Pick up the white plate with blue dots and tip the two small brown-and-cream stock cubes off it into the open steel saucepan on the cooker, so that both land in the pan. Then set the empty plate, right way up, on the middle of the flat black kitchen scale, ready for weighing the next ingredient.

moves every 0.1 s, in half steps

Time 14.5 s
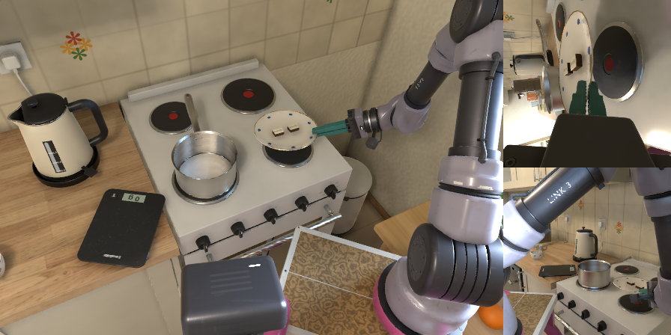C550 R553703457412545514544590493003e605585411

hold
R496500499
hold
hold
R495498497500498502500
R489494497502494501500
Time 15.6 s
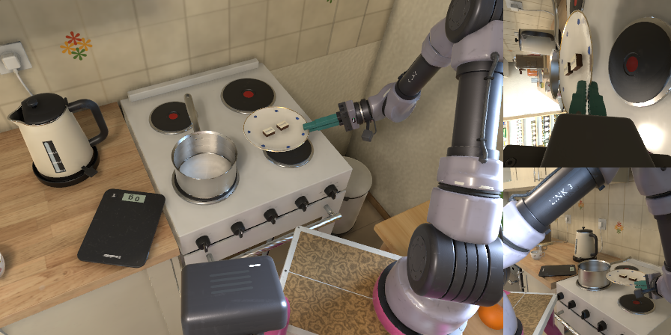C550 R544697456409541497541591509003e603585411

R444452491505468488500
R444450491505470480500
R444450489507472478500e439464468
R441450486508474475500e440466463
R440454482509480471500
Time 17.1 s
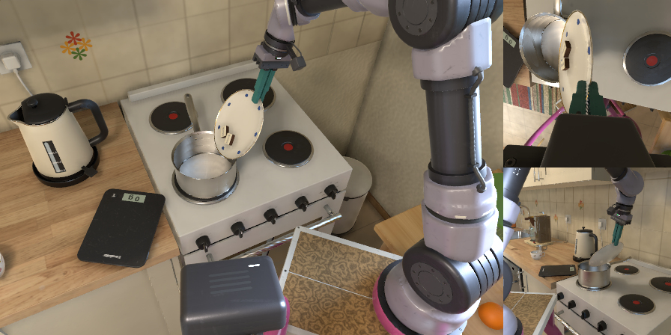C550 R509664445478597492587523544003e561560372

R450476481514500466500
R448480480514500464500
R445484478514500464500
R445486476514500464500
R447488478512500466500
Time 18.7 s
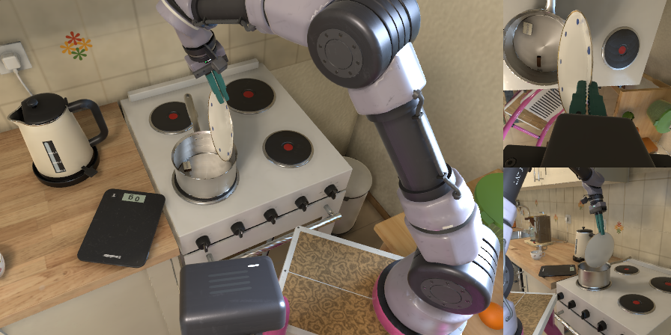C550 R490658437527596510585471543003e536569364

hold
hold
R492490492497502505500
R484480483497504511500
R472472470493506520500
R461476458491506529500
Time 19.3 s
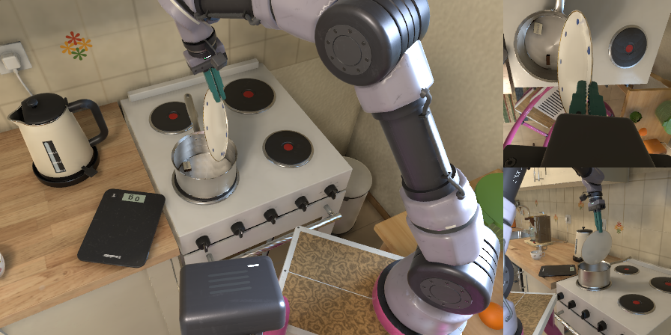C550 R487655434519598507589480542003e539567364

R457492451488508534500
R454512445488510536500
R452534446488510536500e534478486
R452550446489510538500
R452564446489510538500
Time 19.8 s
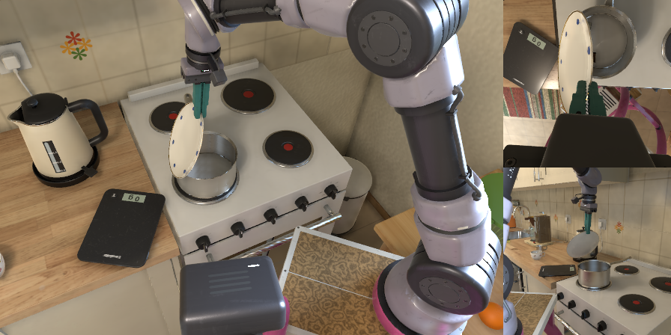C550 R475659421486599497593514535003e547561360

R454570447489510538500
R452574448491508537500
R452574448491508539500
R454574445491510539500
R457572451493510537500
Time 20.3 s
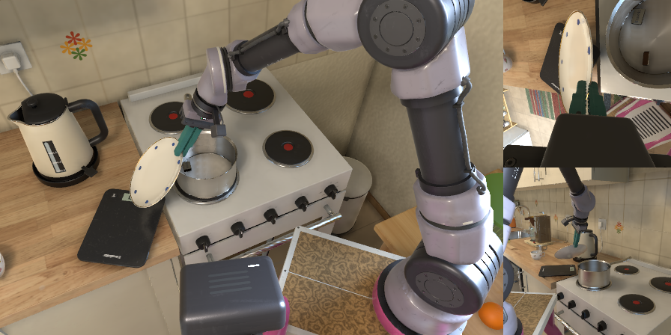C550 R463678408452587492584548525003e551562366

R466558461495508530500
R474544471497506523500
R477534475496504519500e530524571
R477534475496504519500e532534581
R479532474496502517500e524534572
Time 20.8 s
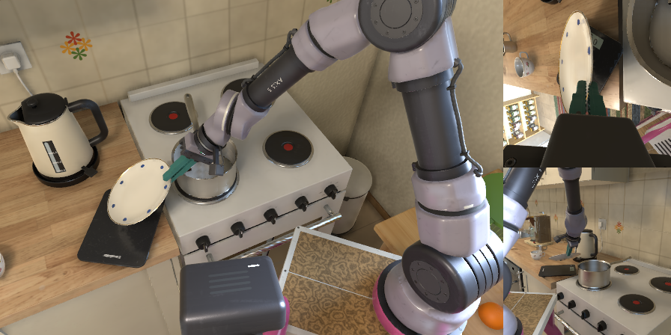C550 R456690400434575493573566518003e555568383

R482532476496502517500e496524536
R480532476498504517500
R478532479500504516500
R476534477498504519500
R469548466496506528500
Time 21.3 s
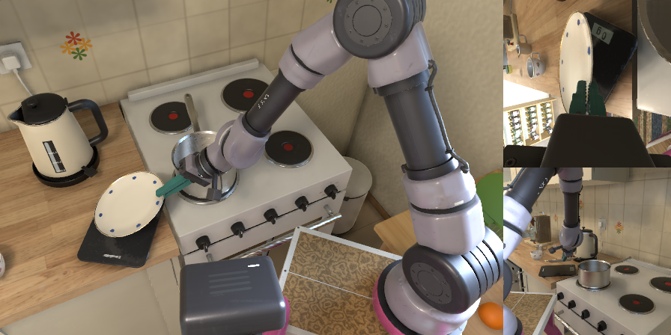C550 R451698394423564493562577514003e546575386

R463562460498508535500
R466568463499508531500
R474564471500506525500
R485554481499504515500e466568537
R493542489499502506500
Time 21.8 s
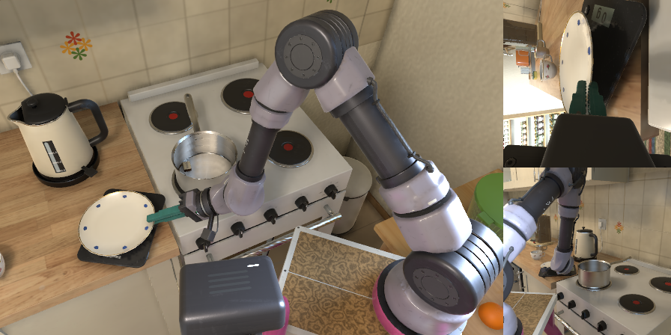C550 R445714386410544498543589510003e528594392

R495526495
R495514497500500502514
hold
hold
hold
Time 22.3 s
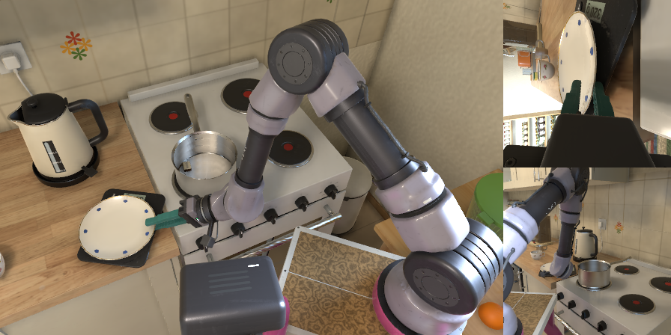C550 R444717386409542499542590510016e526598394

hold
hold
R506502499
R516500500
R533490500
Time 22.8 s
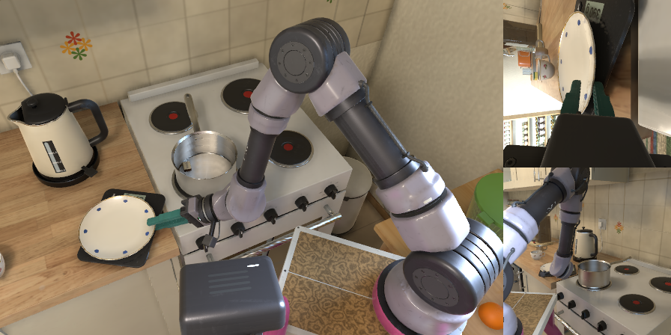C550 R446717386409542499542590510017e527597394

R545478499500498500540
R553454499500498500540
R556432501500500500540
R555416499500500500540
R549414500500500500540
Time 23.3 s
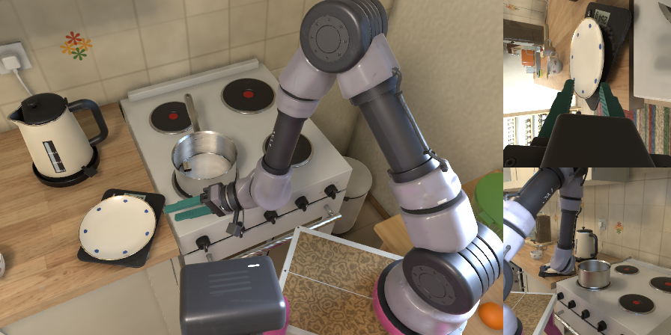C550 R460703386409542498542590510050e540582390

R537430499500500500531e574432467
R524454498
R510478500
hold
hold
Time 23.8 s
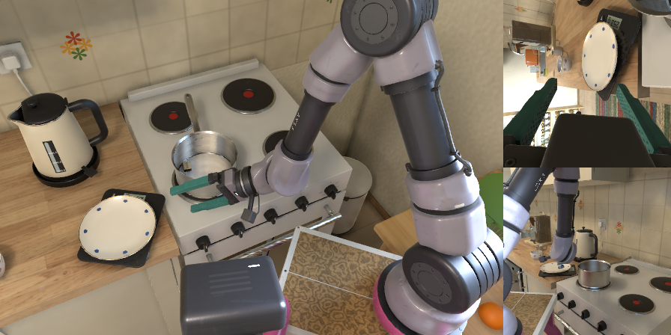C550 R467691386409542499542590510080e550571384

hold
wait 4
R496500499
hold
hold
hold
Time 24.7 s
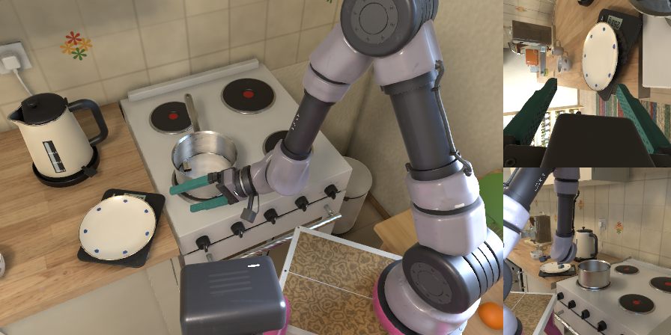C550 R467691386409542498542590510080e550571384

hold
hold
hold
hold
hold
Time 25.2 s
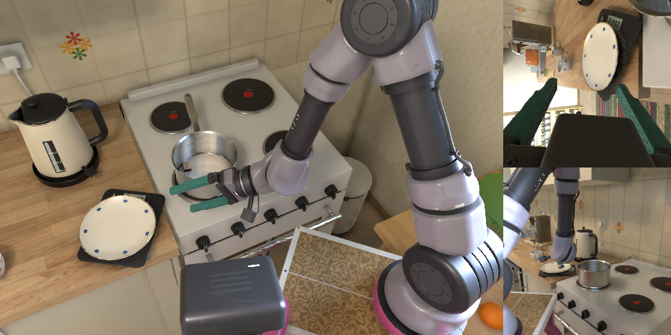C550 R467691386409542498542590510080e550571384

done
